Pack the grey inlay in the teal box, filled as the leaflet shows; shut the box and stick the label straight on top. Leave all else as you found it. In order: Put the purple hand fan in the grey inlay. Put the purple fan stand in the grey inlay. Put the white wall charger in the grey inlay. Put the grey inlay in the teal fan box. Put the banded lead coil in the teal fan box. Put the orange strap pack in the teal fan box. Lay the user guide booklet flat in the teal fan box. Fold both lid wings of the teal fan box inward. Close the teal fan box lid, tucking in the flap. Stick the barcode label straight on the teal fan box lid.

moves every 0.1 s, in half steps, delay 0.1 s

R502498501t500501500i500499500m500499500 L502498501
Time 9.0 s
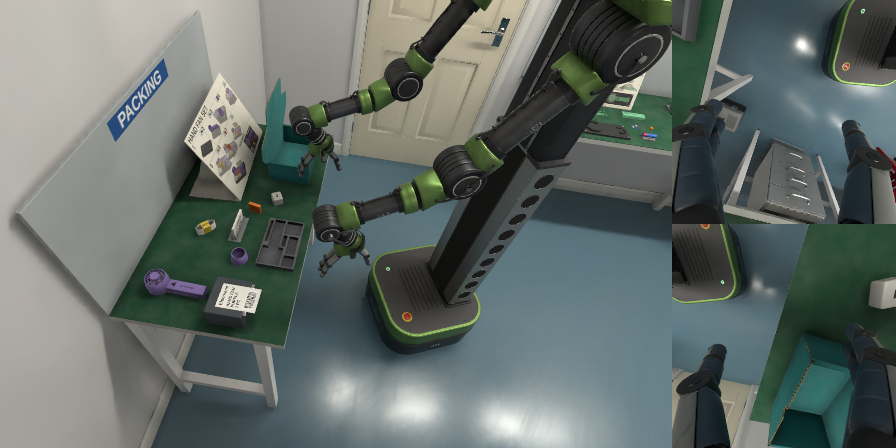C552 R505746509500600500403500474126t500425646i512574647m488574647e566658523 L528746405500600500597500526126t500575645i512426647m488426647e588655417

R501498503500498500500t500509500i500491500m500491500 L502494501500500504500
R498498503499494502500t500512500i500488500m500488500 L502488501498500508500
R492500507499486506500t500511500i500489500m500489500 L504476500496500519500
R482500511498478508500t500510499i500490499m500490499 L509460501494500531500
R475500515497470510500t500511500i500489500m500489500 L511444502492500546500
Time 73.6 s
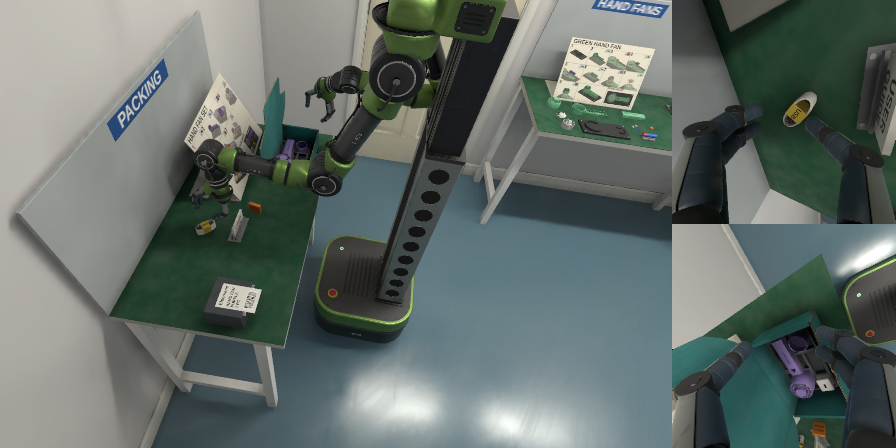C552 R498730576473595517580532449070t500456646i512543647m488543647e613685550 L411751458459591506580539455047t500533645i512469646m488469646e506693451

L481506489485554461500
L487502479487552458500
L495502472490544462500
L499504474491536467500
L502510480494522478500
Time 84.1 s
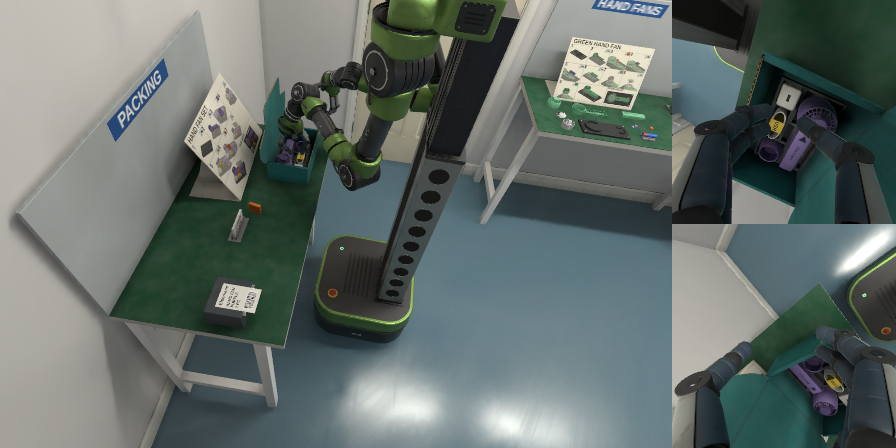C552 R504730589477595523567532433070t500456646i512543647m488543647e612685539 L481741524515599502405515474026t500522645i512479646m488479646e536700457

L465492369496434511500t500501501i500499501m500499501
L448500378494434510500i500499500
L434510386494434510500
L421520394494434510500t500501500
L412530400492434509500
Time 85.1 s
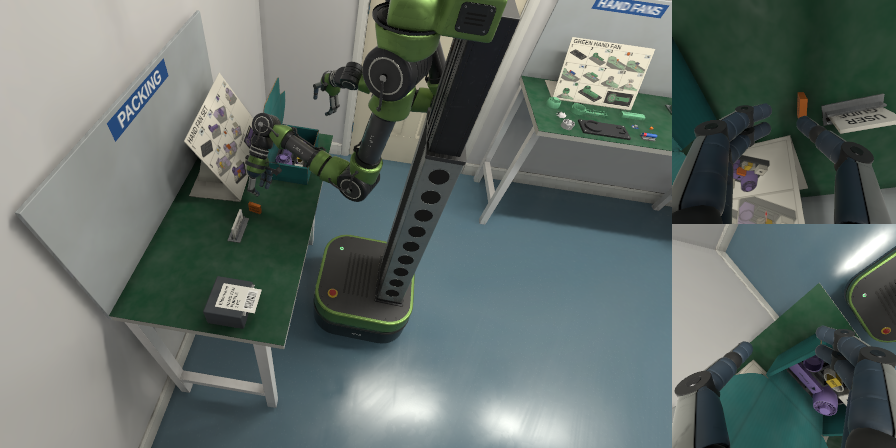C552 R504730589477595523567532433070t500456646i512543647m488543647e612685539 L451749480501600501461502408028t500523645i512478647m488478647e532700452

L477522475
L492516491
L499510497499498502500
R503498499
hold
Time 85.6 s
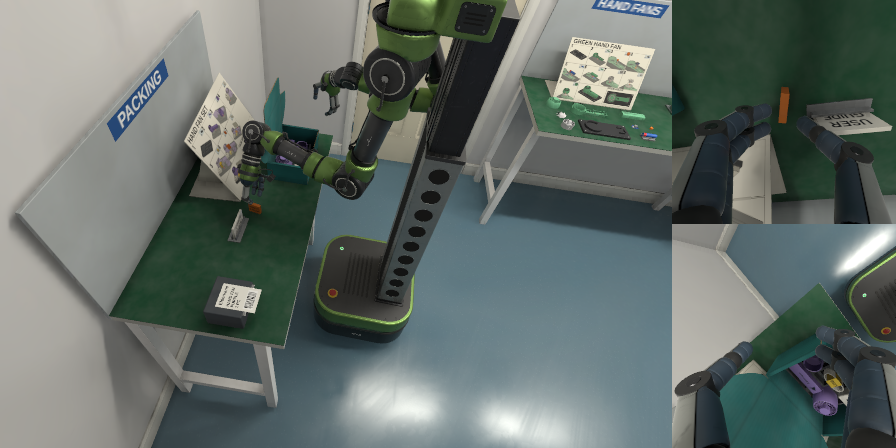C552 R504730589477595523567532433070t500456646i512543647m488543647e612685539 L448752477500600500467500406028t500523645i512478647m488478647e530700453

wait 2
L501504498t500498500i500502500m500502500
L501508498t500494498i500505498m500505498
L501518498t500498499i500502499m500502499
L503528499t500494498i500505499m500505499
L503536499t500500501i500500501m500500501
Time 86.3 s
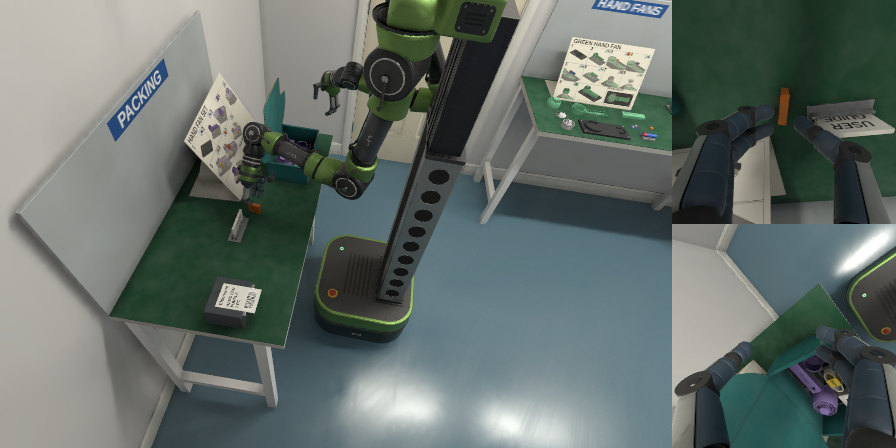C552 R504730589477595523567532433070t500456646i512543647m488543647e612685539 L448755477500600500467500406021t500519644i512481646m488481646e530700453

L502540501t500496499i500503499m500503499
L500534500t500503502i500498501m500498501
L500524500t500498501i500503501m500503501
L501514498t500498501m500503501
Lt500496500i500504500m500505500
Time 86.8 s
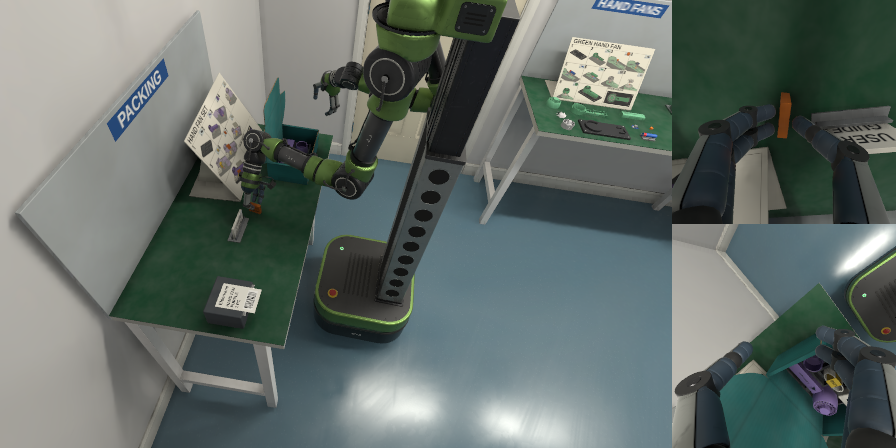C552 R504730589477595523567532433070t500456646i512543647m488543647e612685539 L448762477500600500467500406018t500518645i512483647m488483647e529700453

Lt500495500i500505500m500506500
Lt500495500i500505500m500505500
L503498499t500497499i500503499m500503499
Lt500491496i500507497m500507497
Lt500485492i500512494m500512494
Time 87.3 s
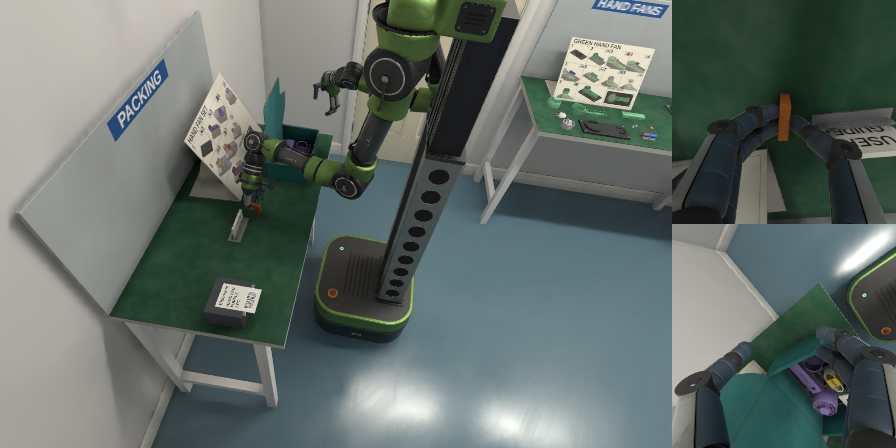C552 R504730589477595523567532433070t500456646i512543647m488543647e612685539 L448762477500600500467500406009t500513646i512487647m488488647e529700453

Lt500486493i500511495m500511495
L500494500t500486494i500512496m500512495
L500490500t500485493i500513495m500514494
L500480500t500484493i500514494
L503470502500502500500
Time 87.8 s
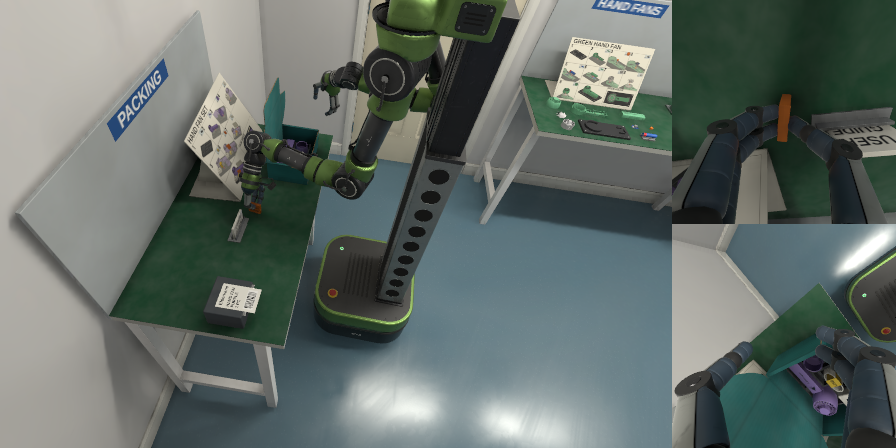C552 R504730589477595523567532433070t500456646i512543647m488543647e612685539 L448761477500600500467500406006t500511644i512488646m488489646e529700453

L511458509502506501500
L520448521502514504500t500485493
L537440547504526509500
L556436572506540513500
L571434589506552513500
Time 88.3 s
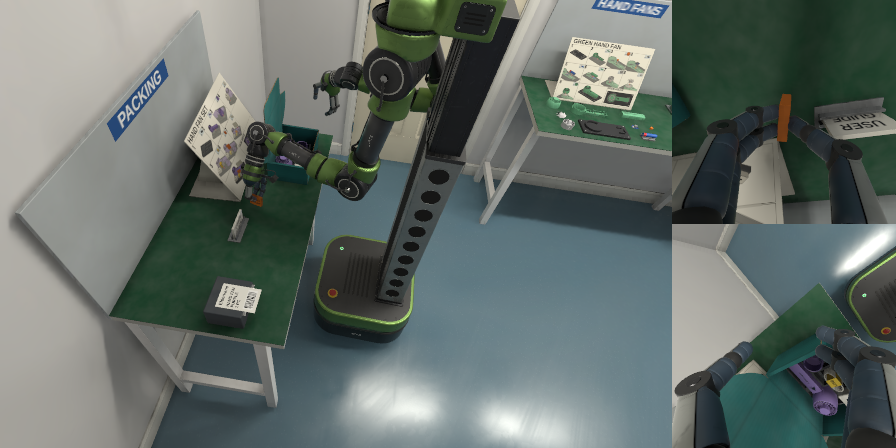C552 R504730589477595523567532433070t500456646i512543647m488543647e612685539 L451752482497600501458500409006t500511644i512488646m488489646e535700451

L578434601505562512500
L576438609501566505500
L573444614499568502500
L563452622495570497500
L557458630494570494500
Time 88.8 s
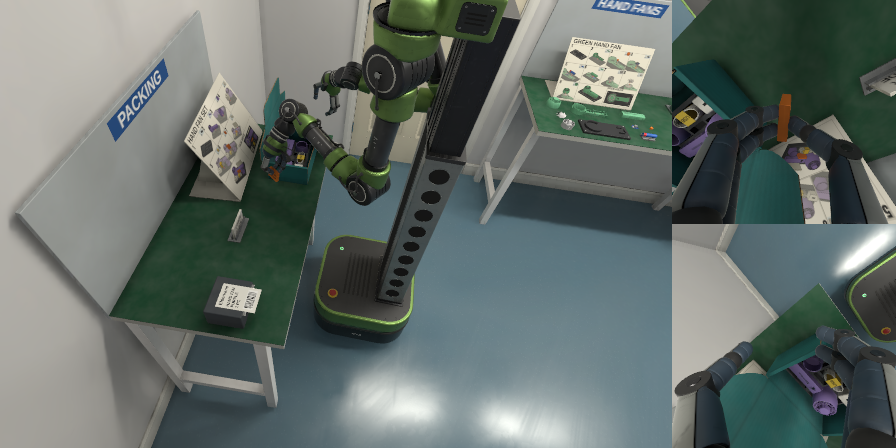C552 R504729589477595523567533433070t500456646i512543647m488543647e612685539 L467738504493600505422497437006t500511644i512488646m488489646e540701449

L547468638493568492500
L540476643493566492500
L532490641492566493500
L525504632494564494500
L518522612498558496500
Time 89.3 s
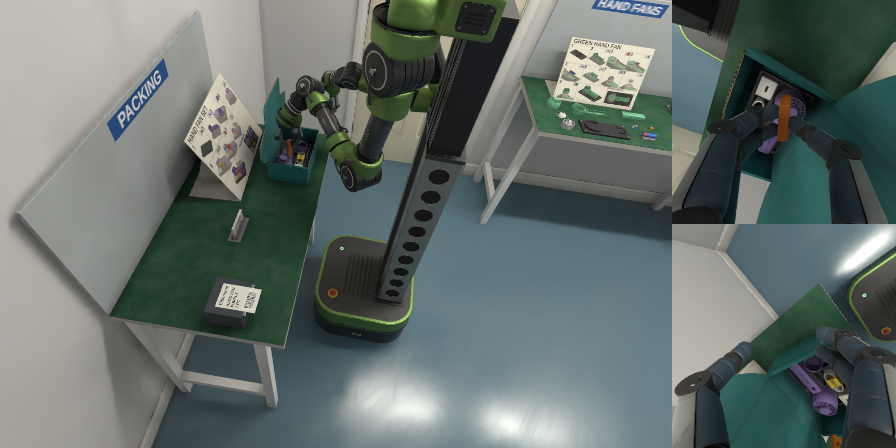C552 R504730589477595523567533433070t500456646i512543647m488543647e612685539 L476733533499600501402499482006t500511644i512488646m488489646e533699464

L512538590501548498500
L508556558501532498500
L503568532503518499500
L500574512503508499500
L501574503
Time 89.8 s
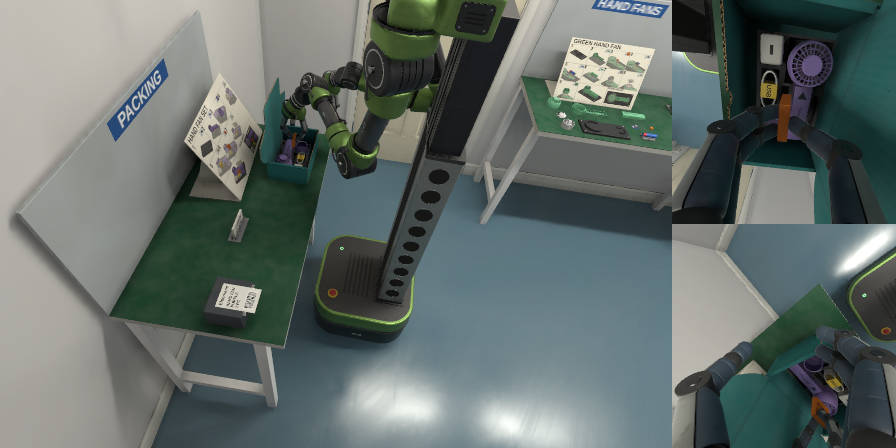C552 R504730589477595523567532433070t500456646i512543647m488543647e612685539 L478743549501600499401501510006t500511644i512488646m488489646e532697470

L501560498
L501542498
L501522498
hold
hold
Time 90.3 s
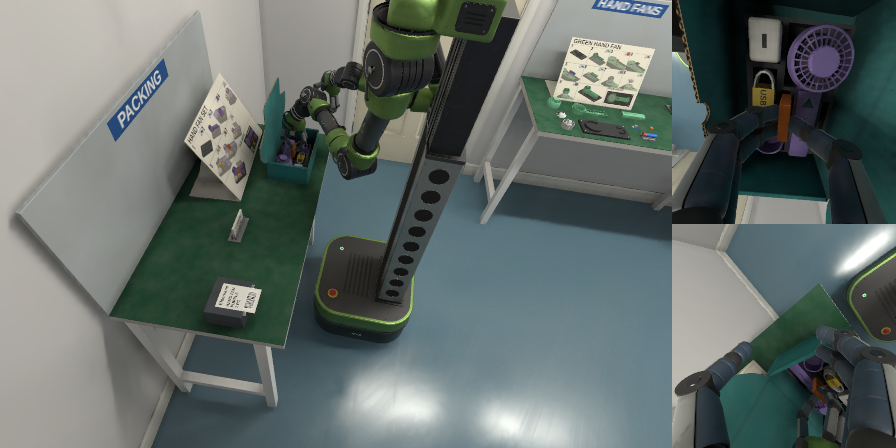C552 R504730589477595523567532433070t500456646i512543647m488543647e612685539 L478754549501600500401501511006t500511644i512488646m488489646e532697469

hold
L501500498503500499500
L499504495509502492500
L496508491521504484500
L495510488526504483500
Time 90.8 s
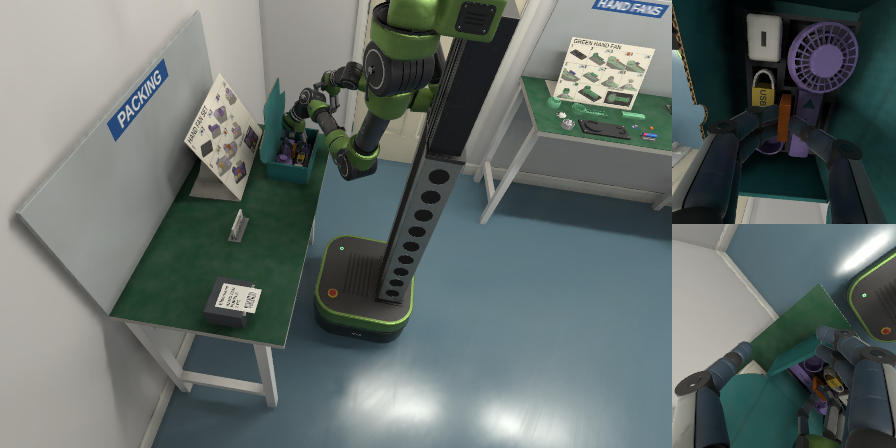C552 R504730589477595523567532433070t500456646i512543647m488543647e612685539 L478755549505600505401504512006t500511644i512488646m488489646e532698467

L499510490525502489500
L500510493517500494500
L500510496510500499500
L500506496
L501504491
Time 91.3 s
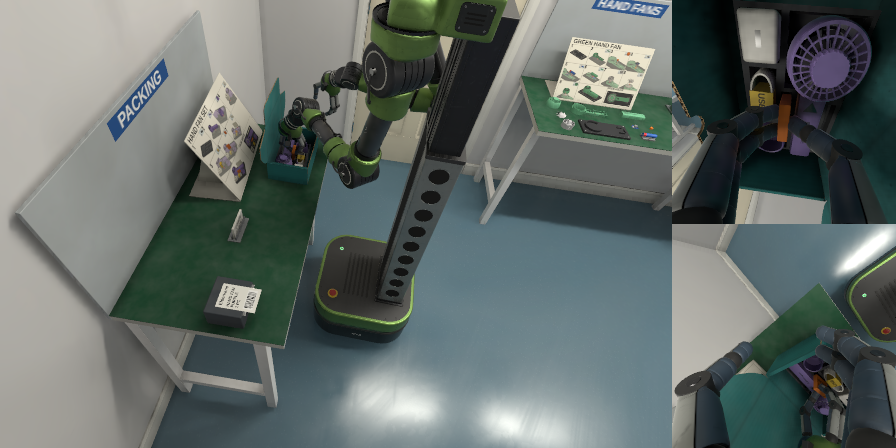C552 R504730589477595523567532433070t500456646i512543647m488543647e612685539 L478757548510598517401508514006t500511644i512488646m488489646e533699462

L501502494493500500500
L502504501485500503500
L502504508477500503500
L503506511475500504500
L502506508480500502500
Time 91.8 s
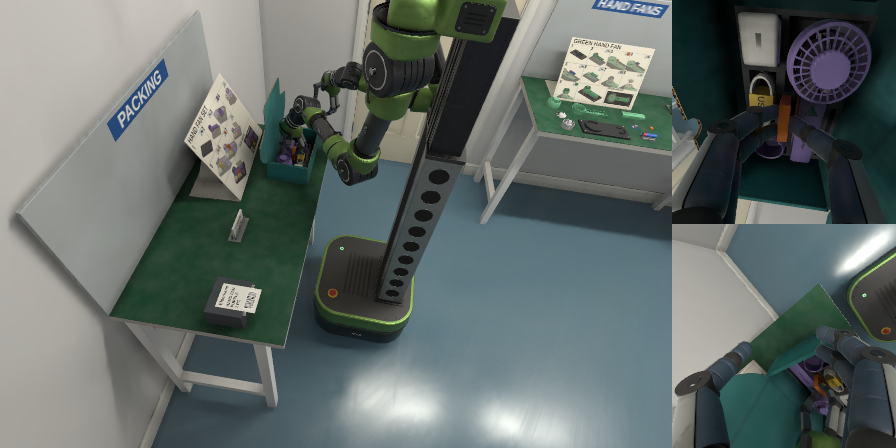C552 R504730589477595523567533433070t500456646i512543647m488543647e612685539 L478758548509599506401508513006t500511644i512488646m488489646e532698467

L501508505t500486494i500514494m500515494
L502508501496500500500
L500506500
L503504499
L505502499
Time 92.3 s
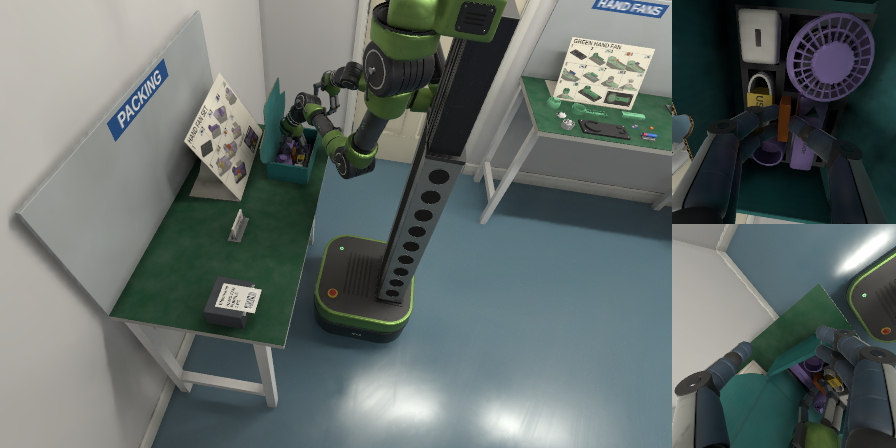C552 R504730589477595523567532433070t500456646i512543647m488543647e612685539 L478760549508600501401508513006t500512644i512488646m488489646e531697470

L510500499500498500500
L514498496
L516498496500496500500
L516500496
L518500497500496500500t500487495i500513495m500514494
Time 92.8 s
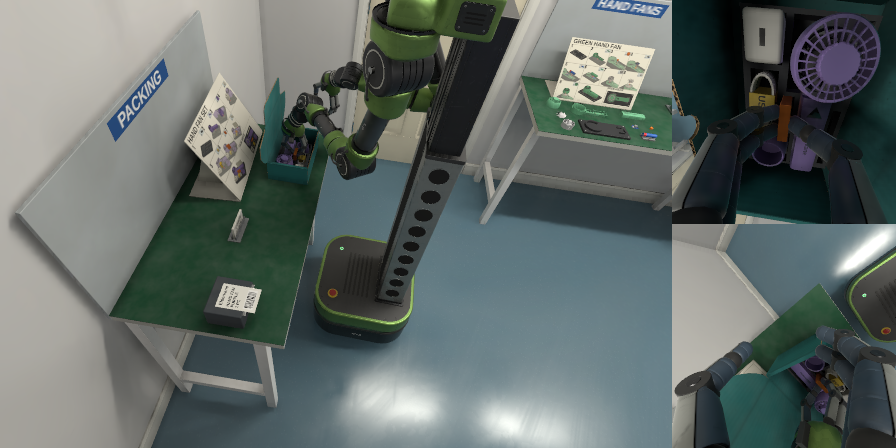C552 R504730589477595523567532433070t500456646i512543647m488543647e612685539 L480760549508600501401508511006t500512644i512489646m488489646e532697469

L515498497500496500500
L513498498
Li500512495
L504500498t500487495i500511495m500513494
Lt500488495
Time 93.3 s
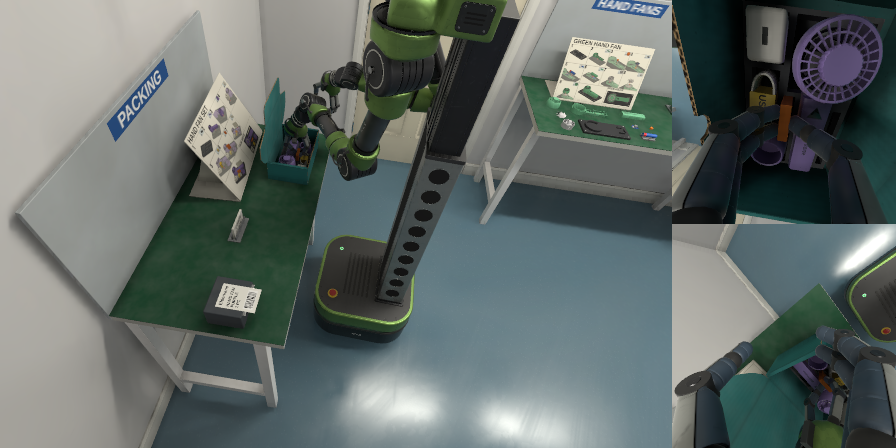C552 R504730589477595523567532433070t500456646i512543647m488543647e612685539 L482760549508600501401508509006t500512645i512489646m488489646e532698468

hold
Li500510495m500512494
Lt500494498i500505498m500506498
Lt500499500i500500501m500500501
Lt500502500i500499500m500499500
Lt500503500i500498500m500498500
Li500497500m500498499
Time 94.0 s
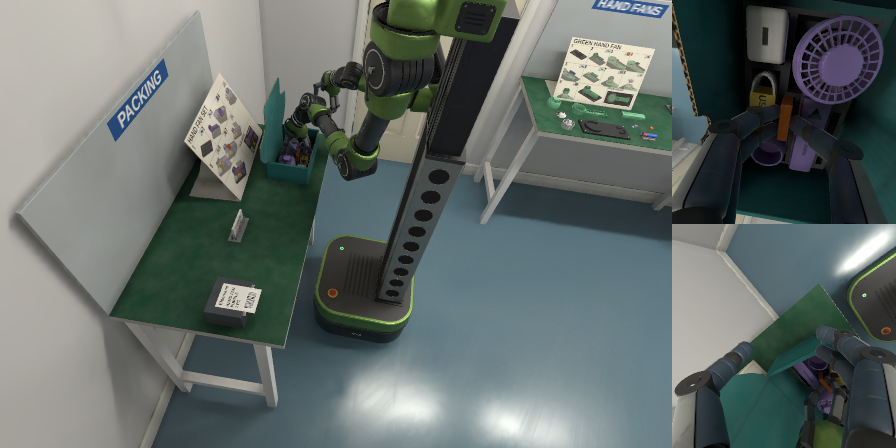C552 R504730589477595523567532433070t500456646i512543647m488543647e612685539 L482760548508600501401508509010t500515645i512488647m488487647e532698468

Li500497500
Lt500501500
Li500498500m500499500
L501496498i500498500
L500488500t500501500i500498500
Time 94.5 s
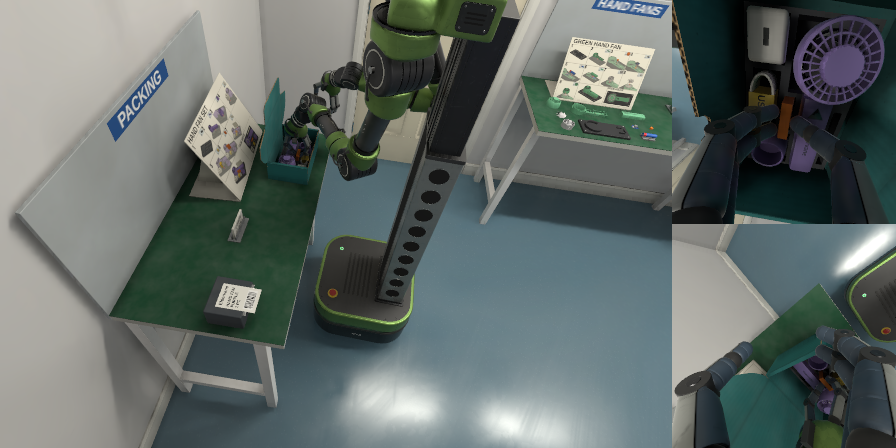C552 R504730589477595523567532433070t500456646i512543647m488543647e612685539 L482760548508600501401508509013t500516645i512486646m488485647e532698468

L498476499i500498500m500499500
L496460500
L494444499m500499500
L491428499
R500500493t500508500i500492500m500492500 L494424494503500502500t500501501
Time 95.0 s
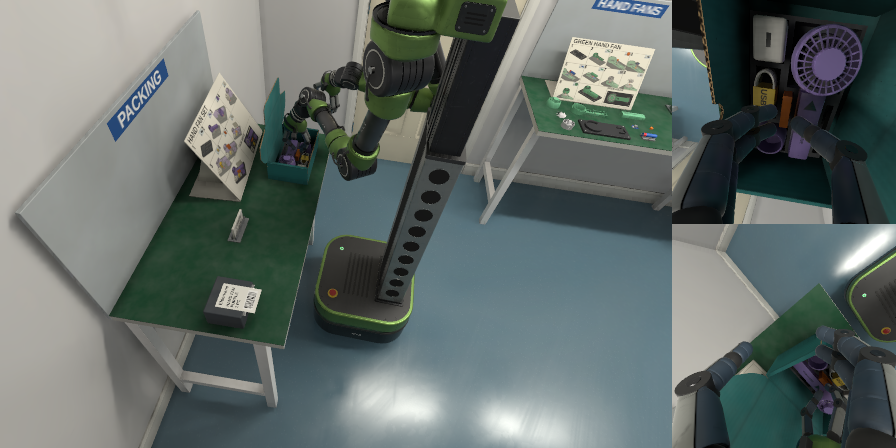C552 R504730589477595523567532433070t500456646i512543647m488543647e612685539 L481751549508600501401508509015t500516645i512484646m488484647e532697469

R496500484t500512500i500488500m500488500 L503428483509500505500
R486500464t500512500i500488500m500488500 L518446462518500513500
R474500441501498503500t500512500i500488500m500488500 L534466437532500521500
R464498414500498504500t500513500i500488500m500488500 L550482418542500527500
R456494392500496504500t500503499i500498499m500498499 L561492403551500532500
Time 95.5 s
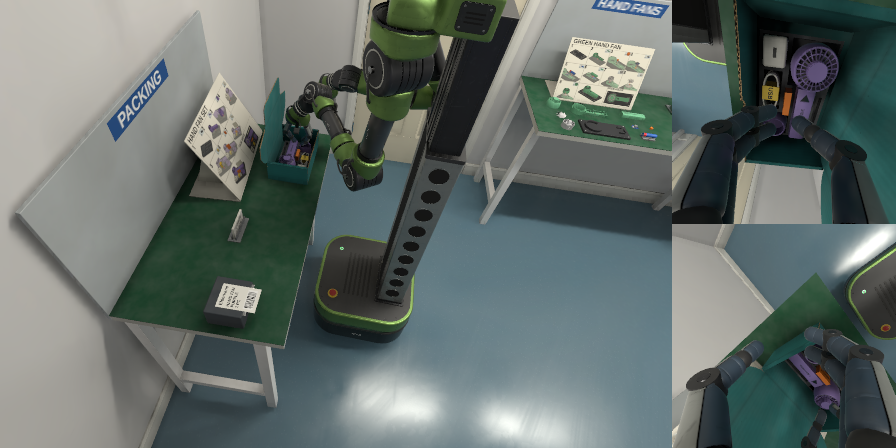C552 R500730581476594522567533434037t500472646i512527647m488527647e612686552 L485740541498598517401496509016t500517646i512484646m488484647e540701452

R454486376498494503500t500510497i500492498m500492498 L564498398554500534500
R454476367496490500500t500502500i500498500m500498500 L566502395554500534500
R459464363493486496500t500510498i500493499m500492499 L562502402554500531500
R462454362491482492500t500500501i500499501m500499501 L556502412547502527500
R468446364488480489500t500504499i500497499m500497499 L545502431538502522500
